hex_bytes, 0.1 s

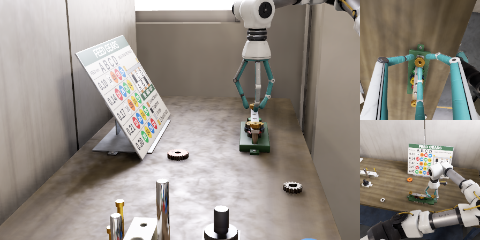R 227 357 1366, 0 100 0, 85 0 -52, 38, tips 0 -25 200, 22 12 200, -22 12 200. Base. Camera 1324, 0 28 96, 100 1 0

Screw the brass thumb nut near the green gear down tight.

80580180180080452AC87800800800800800800800800800800800800
